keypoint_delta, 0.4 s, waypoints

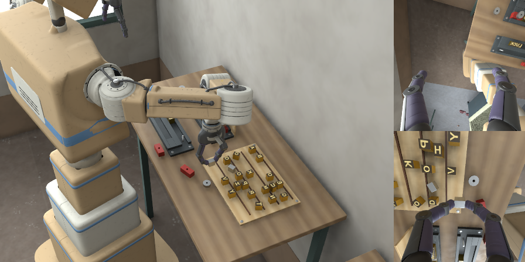R 46 1173 1130, 1 100 -1, -90 0 -43, 16, tips 0 -16 146, 0 17 146. L -312 963 1631, 0 100 0, 63 0 -78, 126, tips 0 75 146, 0 -74 147. Base. Camera 1239, 0 68 73, 100 0 0

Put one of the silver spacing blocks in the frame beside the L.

R421500638484501494511500508t500511496i500483493 L499500501 B500500500
